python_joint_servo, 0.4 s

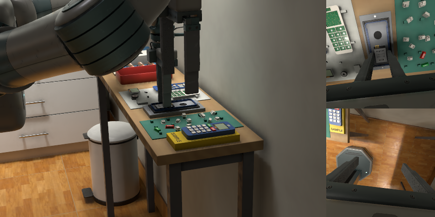R joints 131 67 -100 124 -61 104 -121, 417 -363 254, 0 0 -100, 0 -100 0, 128. L joints 96 35 -98 115 -87 84 -101, 537 133 34, 0 0 -100, -1 -100 0, 38. Torso joints 599. Camera 92 -1325 555, 27 90 -34, 95 -30 -3
right.servo_j([2.293, 1.174, -1.749, 2.156, -1.064, 1.820, -2.119])
right.gripper.move(0.128)
left.servo_j([1.679, 0.606, -1.704, 2.002, -1.525, 1.469, -1.765])
left.gripper.move(0.038)
torso.move(0.599)

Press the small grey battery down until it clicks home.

left.servo_j([1.679, 0.612, -1.699, 2.005, -1.521, 1.467, -1.774])
left.gripper.move(0.008)
